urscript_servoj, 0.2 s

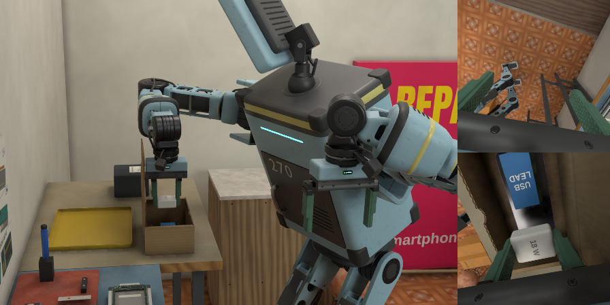R joints 121 59 -100 134 90 -85 9, 358 -238 90, 0 -1 -100, 91 -42 0, 51. L joints 148 84 -96 125 -70 111 -66, 334 400 251, -1 0 -100, 94 -35 -1, 110. Torso joints 433. Base. Camera 1110 1173 693, -54 -80 -28, -83 56 2
servoj([2.1055, 1.0371, -1.7467, 2.3468, 1.5685, -1.4856, 0.1630]) # right
rq_move(137) # right
servoj([2.5851, 1.4593, -1.6836, 2.1742, -1.2169, 1.9301, -1.1525]) # left
rq_move(0) # left
set_torso([0.433])
set_base([0.000, 0.000, 0.0000])

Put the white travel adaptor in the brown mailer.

servoj([2.0298, 1.0294, -1.7945, 2.3375, 1.4613, -1.4292, 0.1720]) # right
rq_move(160) # right
